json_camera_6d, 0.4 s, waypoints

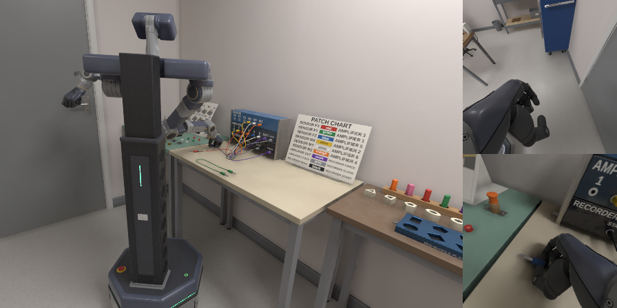R -136 -49 1771, -33 76 56, 73 -17 67, 0, tips 18 37 105, 18 59 106, 7 45 63, -10 42 56, -22 42 51. L -993 -294 1535, -31 73 61, 54 -39 75, 11, tips 17 -28 107, 17 -66 107, 6 -43 74, -10 -41 66, -22 -39 59. Base. Camera 496, 6 -95 -30
{"right": {"position": [-0.136, -0.049, 1.771], "rotation": [-0.603, -0.623, 0.498, 0.727, -0.171, 0.665], "gripper": 0.000, "thumb": [0.018, 0.037, 0.105], "index": [0.018, 0.059, 0.106], "middle": [0.007, 0.045, 0.063], "ring": [-0.010, 0.042, 0.056], "little": [-0.022, 0.042, 0.051]}, "left": {"position": [-0.993, -0.294, 1.535], "rotation": [-0.780, -0.563, 0.273, 0.541, -0.387, 0.747], "gripper": 0.011, "thumb": [0.017, -0.028, 0.107], "index": [0.017, -0.066, 0.107], "middle": [0.006, -0.043, 0.074], "ring": [-0.010, -0.041, 0.066], "little": [-0.022, -0.039, 0.059]}, "base": [0.000, 0.000, 0.000]}

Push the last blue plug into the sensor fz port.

{"right": {"position": [-0.135, -0.057, 1.768], "rotation": [-0.601, -0.625, 0.498, 0.727, -0.168, 0.666], "gripper": 0.000, "thumb": [0.020, 0.054, 0.094], "index": [0.022, 0.041, 0.096], "middle": [0.007, 0.044, 0.064], "ring": [-0.011, 0.043, 0.056], "little": [-0.021, 0.041, 0.051]}, "left": {"position": [-0.993, -0.294, 1.535], "rotation": [-0.780, -0.563, 0.273, 0.541, -0.386, 0.747], "gripper": 0.011, "thumb": [0.017, -0.028, 0.107], "index": [0.017, -0.066, 0.107], "middle": [0.006, -0.044, 0.075], "ring": [-0.010, -0.041, 0.065], "little": [-0.022, -0.039, 0.059]}, "base": [0.000, 0.000, 0.000]}
